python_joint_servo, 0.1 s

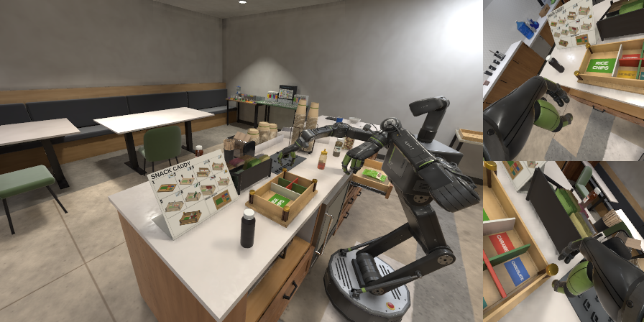R joints 95 15 -94 61 67 -64 51, 677 -70 330, 0 0 -100, 100 2 0, 43, tips 15 17 124, 24 76 125, 7 76 125, -10 41 60, -22 40 55. L joints 107 62 -69 121 78 -109 71, 423 286 498, 1 0 -100, -94 -35 -1, 21, tips 15 -29 124, 24 -64 125, 6 -65 125, -10 -40 66, -21 -40 60. Torso joints 444. Base. Camera 747 1135 888, 17 -89 -43, -98 -20 4
right.servo_j([1.654, 0.267, -1.645, 1.069, 1.172, -1.119, 0.891])
right.gripper.move(0.043)
right.move_thumb(0.015, 0.017, 0.124)
right.move_index(0.024, 0.076, 0.125)
right.move_middle(0.007, 0.076, 0.125)
right.move_ring(-0.010, 0.041, 0.060)
right.move_little(-0.022, 0.040, 0.055)
left.servo_j([1.870, 1.088, -1.199, 2.109, 1.356, -1.894, 1.244])
left.gripper.move(0.021)
left.move_thumb(0.015, -0.029, 0.124)
left.move_index(0.024, -0.064, 0.125)
left.move_middle(0.006, -0.065, 0.125)
left.move_ring(-0.010, -0.040, 0.066)
left.move_little(-0.021, -0.040, 0.060)
torso.move(0.444)
base.move(0.000, 0.000, 0.000)

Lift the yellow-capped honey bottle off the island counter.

right.servo_j([1.723, 0.389, -1.658, 1.273, 1.178, -1.198, 0.996])
right.gripper.move(0.042)
right.move_thumb(0.015, 0.019, 0.124)
right.move_index(0.024, 0.075, 0.125)
right.move_ring(-0.010, 0.040, 0.066)
right.move_little(-0.021, 0.039, 0.059)
left.servo_j([1.918, 1.081, -1.249, 2.104, 1.369, -1.896, 1.276])
left.move_thumb(0.015, -0.028, 0.124)
left.move_index(0.025, -0.065, 0.125)
left.move_ring(-0.010, -0.040, 0.065)
left.move_little(-0.021, -0.040, 0.059)
torso.move(0.446)
